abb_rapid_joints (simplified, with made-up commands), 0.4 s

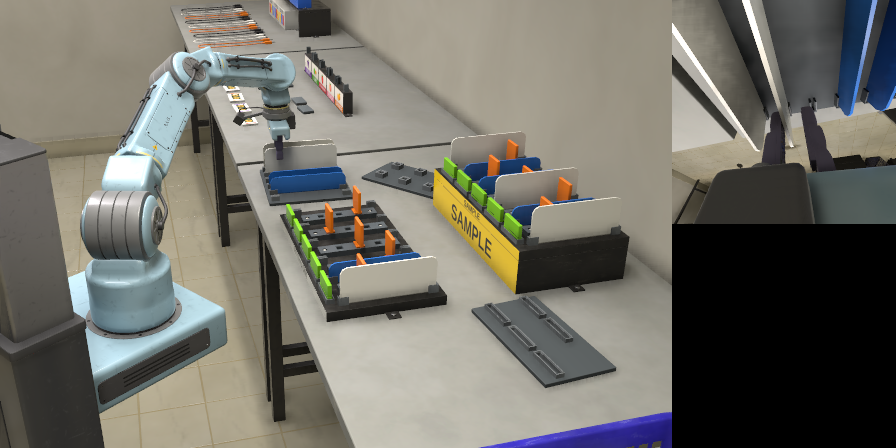R joints -40 65 -44 52 14 89 16, 687 275 73, 0 0 -100, -60 -80 0, 18. Torso joints 467. Base. Camera -619 -1114 765, 67 61 -42, 67 -74 -1
MoveAbsJ [-39.6,65.5,-43.7,52.1,14.2,89.0,16.1], v10, fine, tool0;
g_MoveTo 18.0;
Set_torso [467.1];
Set_base [0.0,0.0,0.0];

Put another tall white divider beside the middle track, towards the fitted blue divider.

MoveAbsJ [-39.5,65.5,-43.7,51.8,14.1,89.1,16.1], v10, fine, tool0;
g_MoveTo 0.0;
